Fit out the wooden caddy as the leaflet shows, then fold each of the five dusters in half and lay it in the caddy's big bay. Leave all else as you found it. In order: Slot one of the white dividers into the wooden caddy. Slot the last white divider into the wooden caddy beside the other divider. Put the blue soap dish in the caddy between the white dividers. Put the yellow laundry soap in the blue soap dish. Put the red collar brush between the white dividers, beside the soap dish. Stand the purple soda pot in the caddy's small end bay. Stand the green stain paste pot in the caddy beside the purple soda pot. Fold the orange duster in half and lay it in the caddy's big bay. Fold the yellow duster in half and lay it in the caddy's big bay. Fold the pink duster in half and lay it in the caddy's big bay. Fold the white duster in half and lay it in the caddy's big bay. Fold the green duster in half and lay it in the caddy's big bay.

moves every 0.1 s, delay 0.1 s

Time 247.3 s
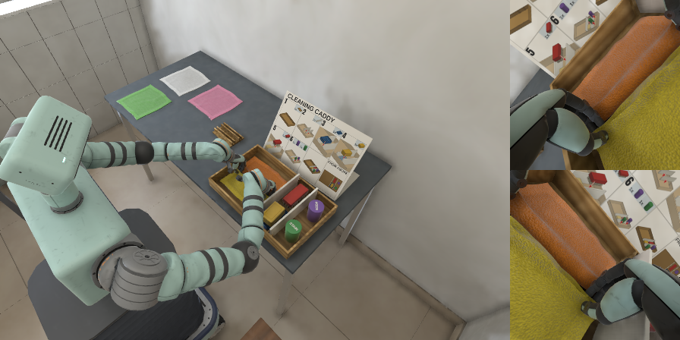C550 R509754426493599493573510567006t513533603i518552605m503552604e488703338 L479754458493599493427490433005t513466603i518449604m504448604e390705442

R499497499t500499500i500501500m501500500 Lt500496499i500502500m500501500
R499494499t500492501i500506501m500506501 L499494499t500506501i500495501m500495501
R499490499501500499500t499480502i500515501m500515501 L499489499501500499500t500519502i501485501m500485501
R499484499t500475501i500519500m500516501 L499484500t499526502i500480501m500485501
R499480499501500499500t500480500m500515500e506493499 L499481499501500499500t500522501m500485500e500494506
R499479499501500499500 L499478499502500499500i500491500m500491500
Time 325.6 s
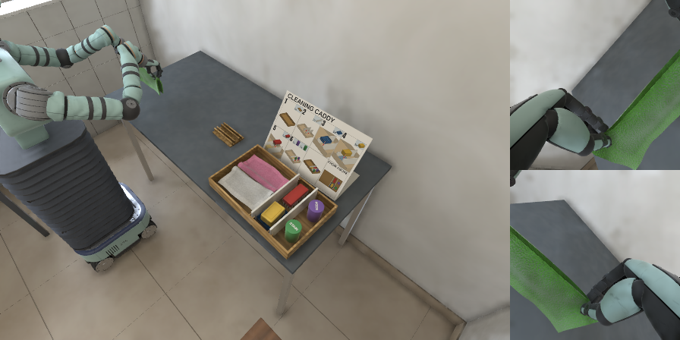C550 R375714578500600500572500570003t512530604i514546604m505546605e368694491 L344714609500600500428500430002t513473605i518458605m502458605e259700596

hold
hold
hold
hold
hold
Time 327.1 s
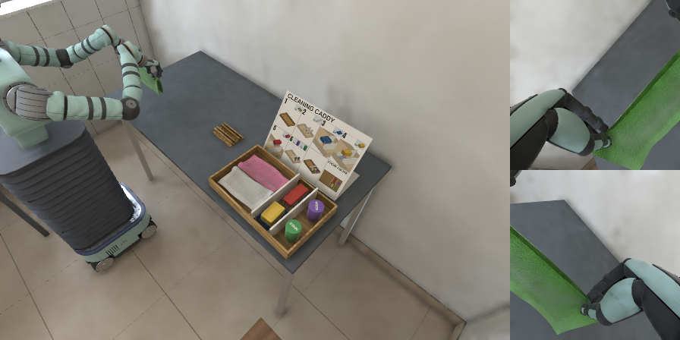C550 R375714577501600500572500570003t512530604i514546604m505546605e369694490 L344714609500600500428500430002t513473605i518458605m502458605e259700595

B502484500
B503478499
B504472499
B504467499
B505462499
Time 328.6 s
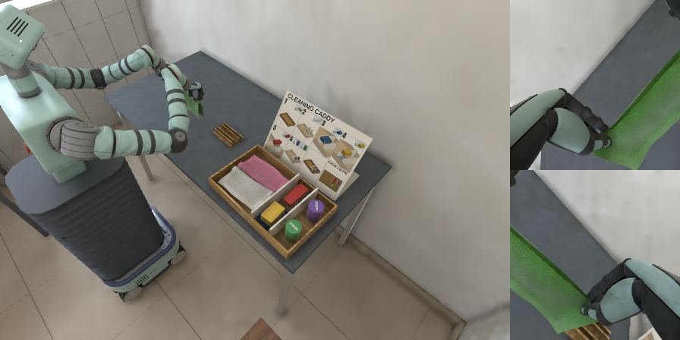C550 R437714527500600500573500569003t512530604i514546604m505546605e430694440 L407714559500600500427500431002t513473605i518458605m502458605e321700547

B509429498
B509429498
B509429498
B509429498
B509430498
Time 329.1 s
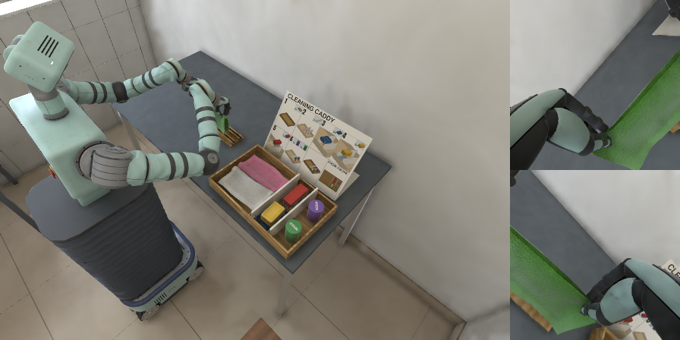C550 R469714501500600500573500568003t512530604i514546604m505546605e461694414 L439714533500600500427500432002t513473605i518458605m502458605e353700522

B509432498
B508435499
B508437499
B508440498
B507443498
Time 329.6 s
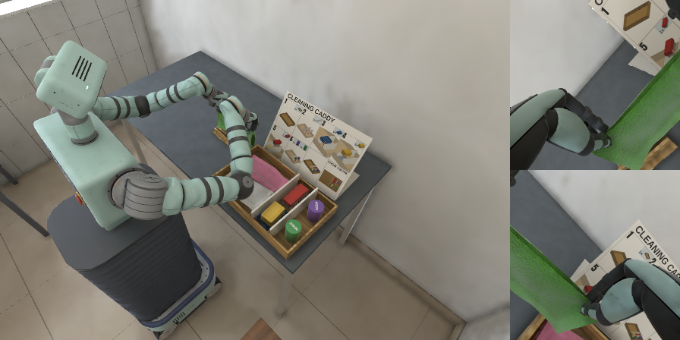C550 R498714477500600500574500568003t512530604i514546604m505546605e489694391 L468714509500600500426500432002t513473605i518458605m502458605e382700499

B506447499
B506451499
B506455499
B505460499
B505466499
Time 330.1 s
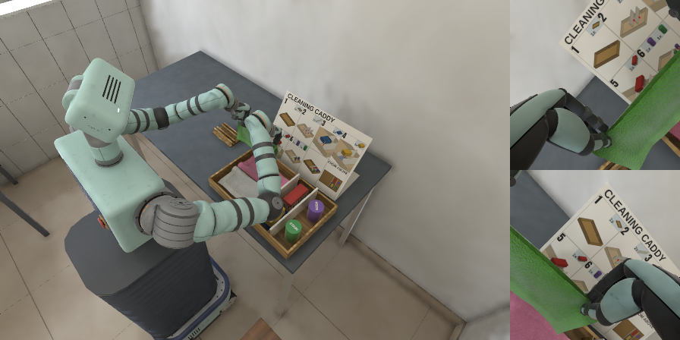C550 R519714459500600500574500567003t512530604i514546604m505546605e509694373 L489714491500600500426500433002t513473605i518458605m502458605e403700481

B504471499
B503476500
B502481500
B502487500
B501493500
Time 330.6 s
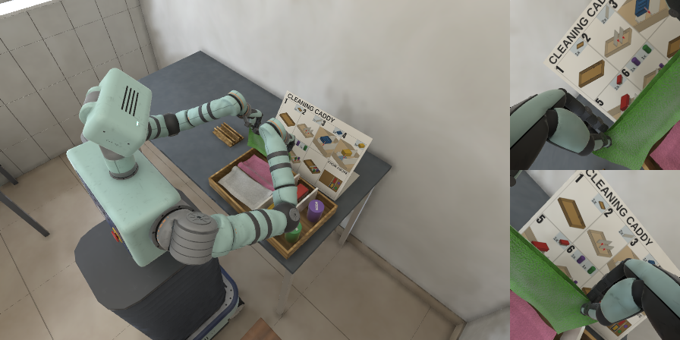C550 R528714451500600500574500567003t512530604i514546604m505546605e519694365 L499714483500600500426500433002t513473605i518458605m502458605e413700474

hold
hold
hold
hold
hold
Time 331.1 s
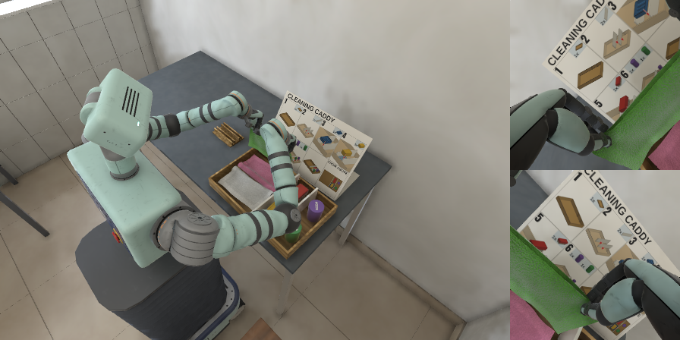C550 R528714451500600500574500567003t512530604i514546604m505546605e519694364 L499714483500600500426500433002t513473605i518458605m502458605e413700473

hold
hold
hold
hold
hold
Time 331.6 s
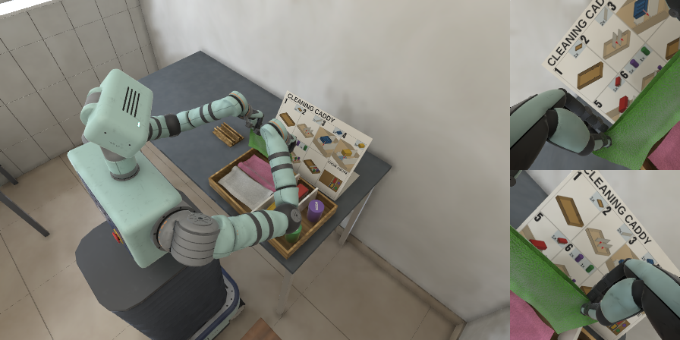C550 R529714451500600500574500567003t512530604i514546604m505546605e519694364 L499714483500600500426500433002t513473605i518458605m502458605e413700473

hold
hold
R501501498 L501501498
R504503496 L503503497
R507505495 L506505495
R508507494 L507507494
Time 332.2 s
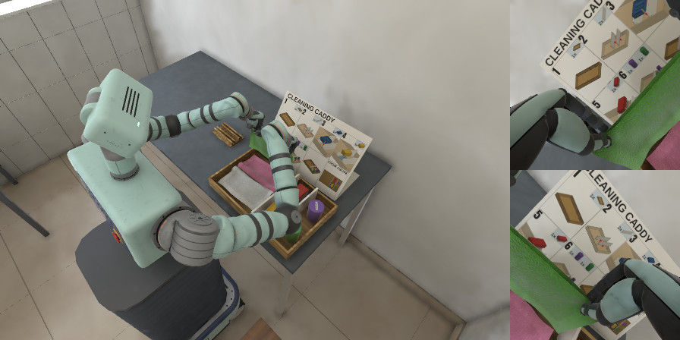C550 R530716450500600500574500567003t512530604i514546604m505546605e520694363 L501716482500600500426500433002t513473605i518458605m502458605e414700472

R509511494500499500500 L507510494
R508514495 L507514495501499500500
R505515498 L504516498
R502516500 L502517501500500500500
R502516502 L502516503
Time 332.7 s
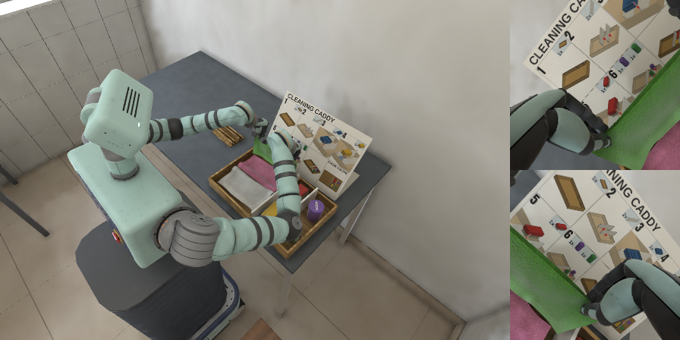C550 R534725448500600500573500568003t512530604i514546604m505546605e519697360 L504725481500600500427500432002t513473605i518458605m502458605e416702470

R502515503501500500500 L502515504
R499513499 L498513500501500499500
R494511494501500499500 L494511494
R490509491 L490509491501500499500
R488507489502500499500 L488508489501500498500
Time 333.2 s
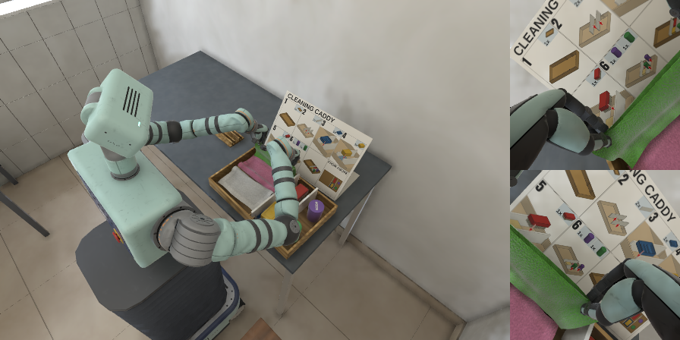C550 R533732447501600501573499568003t512530604i514546604m505546605e518701357 L503732480501600501427501432002t513473605i518458605m502458605e413706468

R488507488502500498500 L487507489502500498500
R488507489502500498500 L487508489
R488507489501500498500i502484493 L487508489501500498500
R488508488501500498500 L488507489502500498500
R488507488502500498500 L488507489502500498500
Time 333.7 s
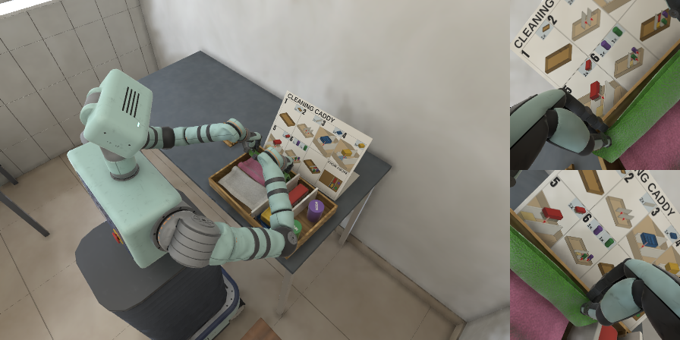C550 R526737441505600504573494568003t513530604i518546604m505546605e516707350 L497737474505600504427506432002t513473605i518458605m502458605e405712466

R488506489503500498500 L488507489502500498500
R488507490502500498500m499490495e498506490 L488507490502500498500m503511494e488506499
R489507490502500498500 L489507490502500498500e489505500
R490506491502500498500 L491506491502500498500e490505498
R491506491502500498500t503529486 L491505492502500498500
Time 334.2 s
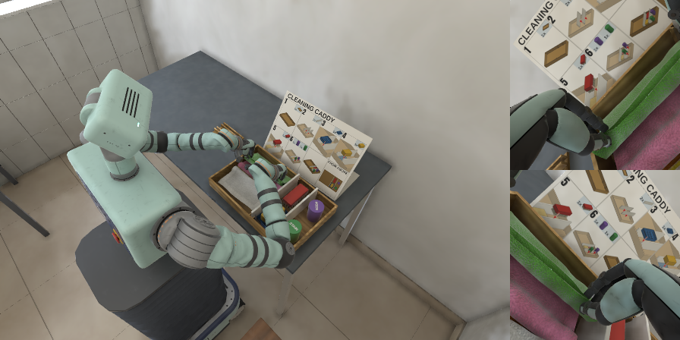C550 R521742436509599509573488567003t514530604i519546605m504546605e514711344 L491742469509599508427512433002t513473605i518458605m502458605e398716465

R491505492502500498500 L491505492502500498500
R492505492502500498500 L491505491502500498500
R493503494501500498500 L493504493502500498500
R494503495501500499500 L495503495
R497501497501500499500
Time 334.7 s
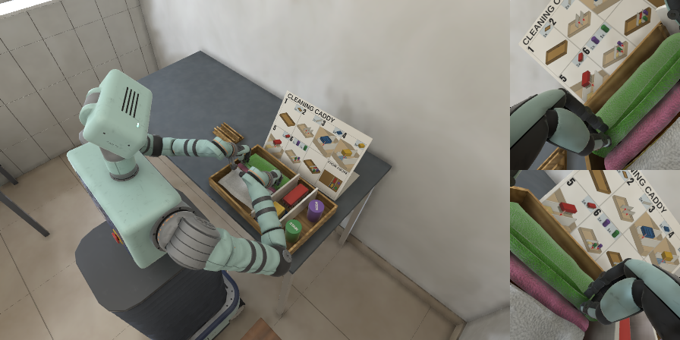C550 R517745433512599512572483567003t514531604i519547605m504546605e512714339 L487745465512599512428517433002t513473605i518458605m502458606e393719463

R499499499m500489495
hold
Ri498483492
hold
hold
L499498499501500499500
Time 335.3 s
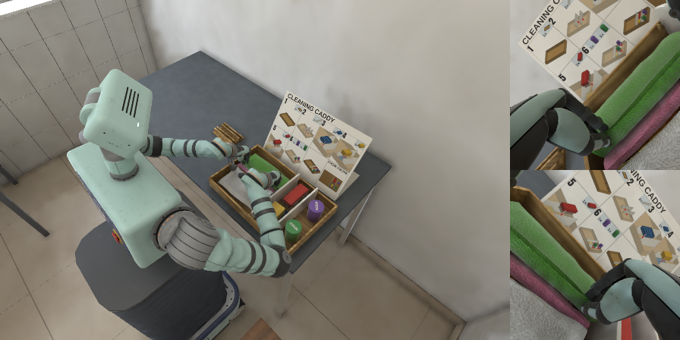C550 R517745433513599512572483567003t512531604i515547605m505546605e512714339 L487745465512599512428517433002t513473605i518458605m502458606e393719463

Lt504468485i496522488
Rt503521490i502487494m499494496 L499499500t502475490i498515493m502506496
Rt501507498i503498499m499502499 Lt501490496i499500498m501497498
Rt501496500i503506500m499507500 Lt500501499i500491500m501490500
Rt500494500i502507500m500508500 Lt500503499i500488500m501490499
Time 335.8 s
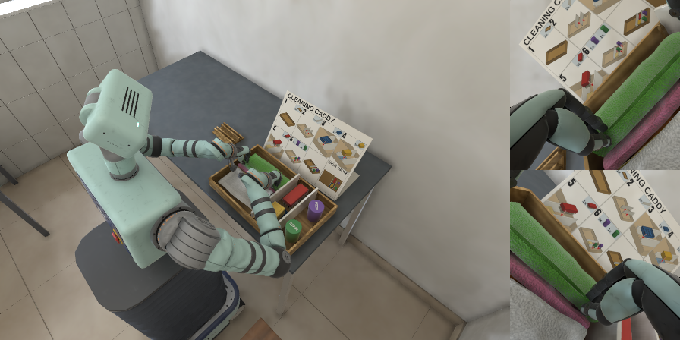C550 R517745433513599512572483567005t513530604i516548605m504548605e512714339 L487745465513598512428518433005t513472605i517455606m502454605e393719463

Rt500494500i501506500m500506500 Lt500504500i500490499m502492500
Rm500503500 Lm501496500
Rt500499500i500501500 Li500499500m500499501
Rm500499500 Lt500500501m500501500
Rt500504500 Lt500496500i500501500
Rt501509498i500496499m500498499 Lt501489498i500505499m500503499
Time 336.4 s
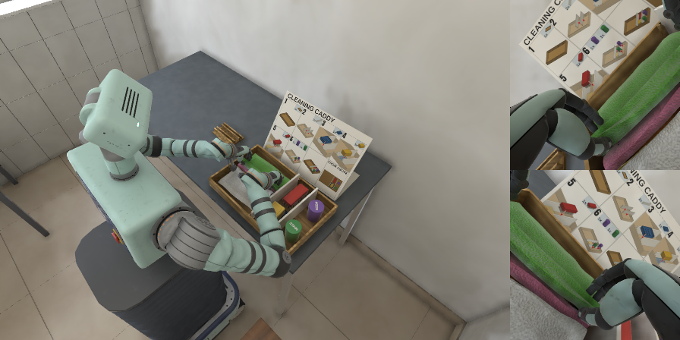C550 R517745433513598512572483567017t513524604i518554605m504554605e512714339 L487745465513598512428518433017t513476605i518445605m504446605e393719463

Rt501514496i500493498m500496498 Lt501488496i500506498m500504498
Ri500493498 Lt500493498i500504499m500503499
Rt500506498i500497499 Lt500499500i500501500m500501500
Rt500503499i500499500m500499500 Lt500501500i500499500
Rt500501500i500500501m500500501 Lt500501500i500499500
R499495499t500495501i500505501m500505501 L499495499t499506501i500494501m500495501
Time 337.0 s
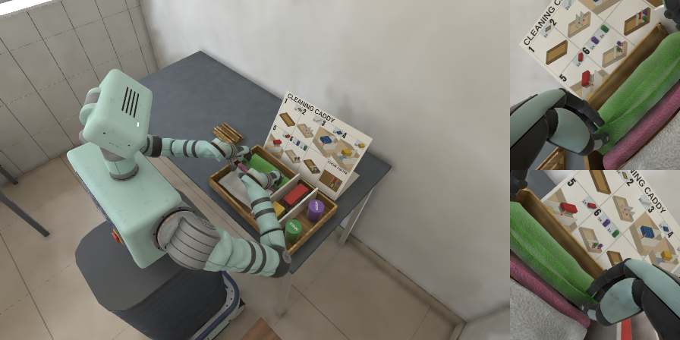C550 R517745433513598512572483567007t513532603i518552604m504552604e512714339 L487745465513598512428518433008t513469603i518448604m504448605e393719463

R499491499t499481503i500516502m500516502 L498491499t499519503i500483502m500484502
R499487499t499469502i500526501m500524501 L498486499t499530502i500475501m500474501
R498482499t500471501i500524500 L499482499t500527500i500477500
R498479498t500481499m500515499 L498480498i500486499m500485499
R497478497e504496504 L497479496
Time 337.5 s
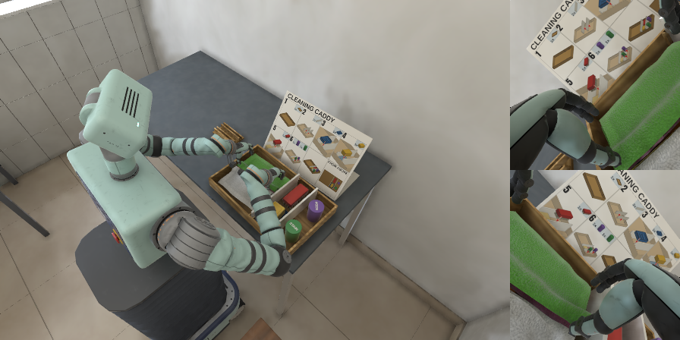C550 R516737432512598512572483567064t513501605i518579606m504576606e512714340 L487738465513598512428518433064t512499605i518421606m504422606e394719463

R494476494499500501500e503496504 L494476494499500501500m500497499e506498500
R491474492e500499504 L491473492
R490473491 L490473491499500501500t500501500
R490474490499500501500 L490474490
R491477491 L491477491500500501500
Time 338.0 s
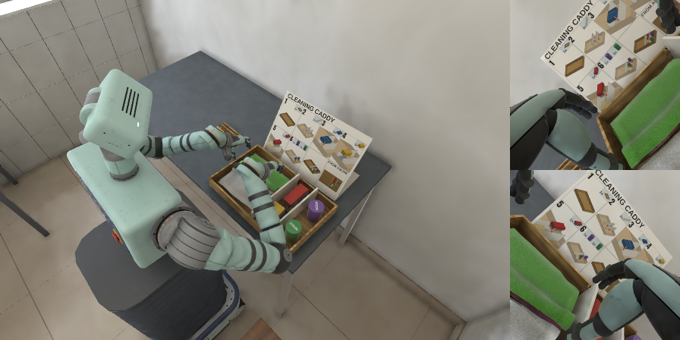C550 R512724428511599511573485567070t512498605i518580605m504580605e512714342 L482724461512599510427516433070t512502605i518419606m504420605e397720460

R492481493 L492481493500500502500
R494486495499500500500 L494486495
R495490496 L496490496
R497494498499501500500 L498494497499500500500
R499497499
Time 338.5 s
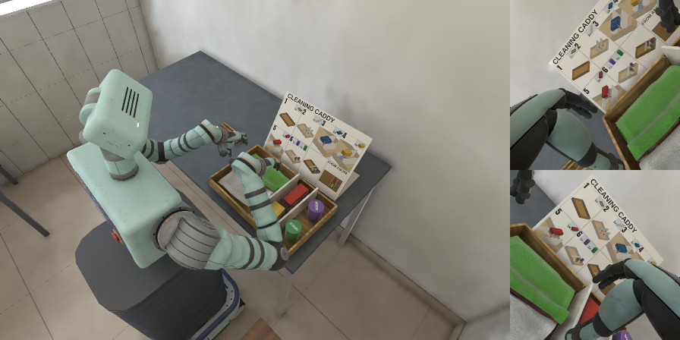C550 R509718426510599510573486567070t512498605i518580605m504580605e510715345 L480717458510599510427514433070t512502605i518419606m504420605e401721456

hold
hold
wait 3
R498499500
hold
hold
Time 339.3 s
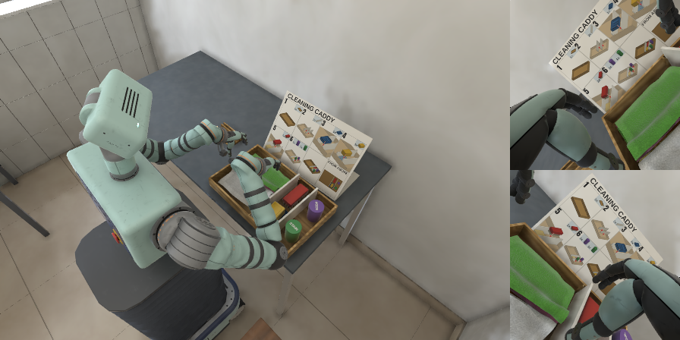C550 R509718426510599510573486567070t512498605i518580605m504580605e509715346 L480718458510599509427514433070t512502605i518419606m504420605e401721456

hold
B494500500
B481500500
B467500500
B455500499
L494495495 B447500499
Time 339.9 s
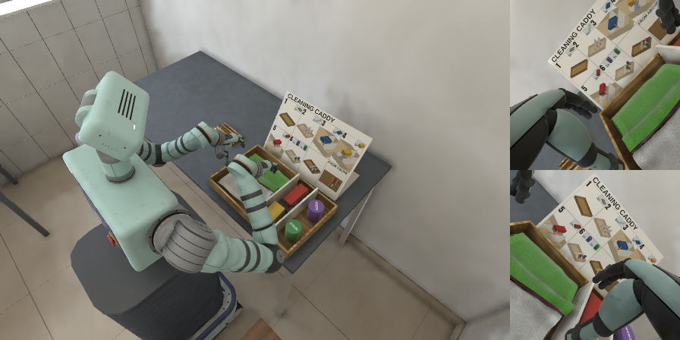C550 R502718420510599509573487567070t512498605i518580605m504580605e499716336 L473718452510599509427513433070t512502605i518419606m504420605e391722447

B445500499
B448500499
B454500500
L503501503 B465500500
B479500500
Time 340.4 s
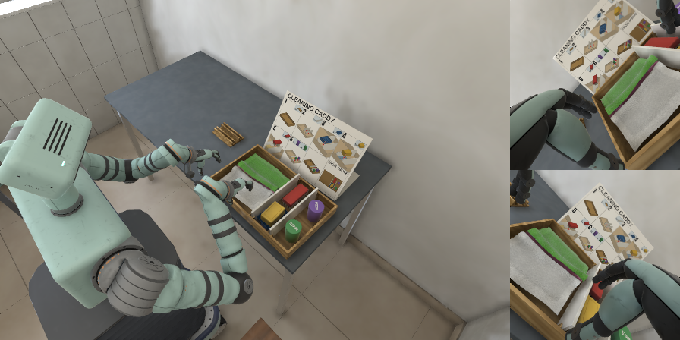C550 R481717399510599510573486567070t512498605i518580605m504580605e480715318 L451717432510599510427514433070t512502605i518419606m504420605e372721430

R502500502
hold
hold
hold
hold
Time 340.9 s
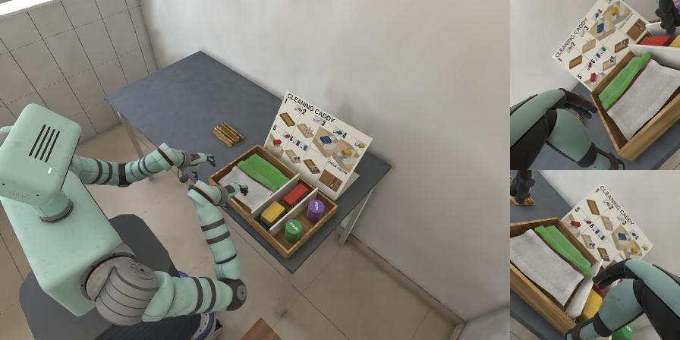C550 R480718398510599509573487567070t512498605i518580605m504580605e479715317 L450718431510599509427513433070t512502605i518419606m504420605e371721428

hold
hold
hold
hold
hold
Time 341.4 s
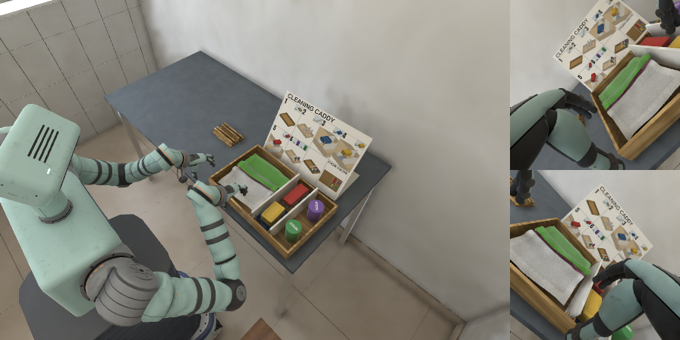C550 R479718398510599510573486567070t512498605i518580605m504580605e479715317 L449717430510599509427514433070t512502605i518419606m504420605e371721428

hold
hold
hold
hold
hold
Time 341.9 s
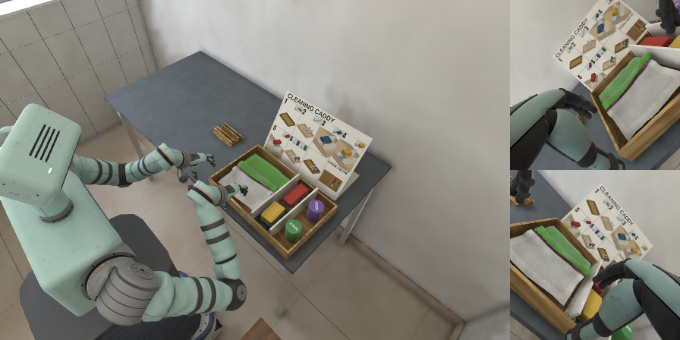C550 R479717397510599510573486567070t512498605i518580605m504580605e479715317 L449717430510599509427514433070t512502605i518419606m504420605e371721428

hold
hold
hold
hold
hold
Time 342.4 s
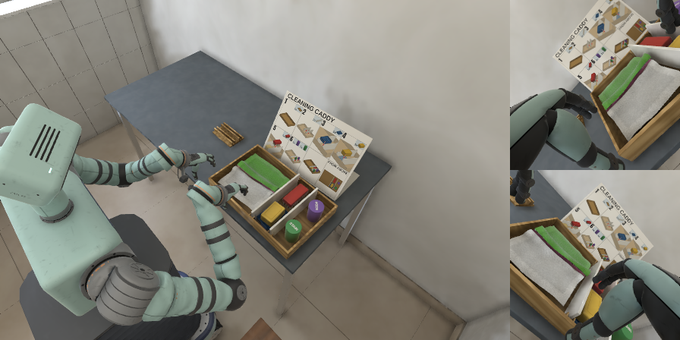C550 R479717398510599510573486567070t512498605i518580605m504580605e479715317 L449717430510599509427514433070t512502605i518419606m504420605e371721428

hold
hold
hold
hold
hold
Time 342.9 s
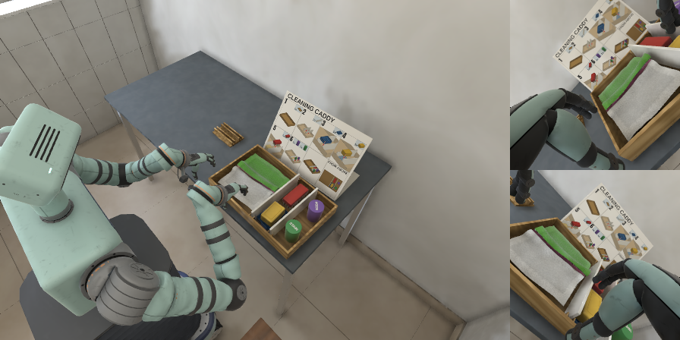C550 R479717398510599510573486567070t512498605i518580605m504580605e479715317 L449717430510599509427514433070t512502605i518419606m504420605e371721428

done
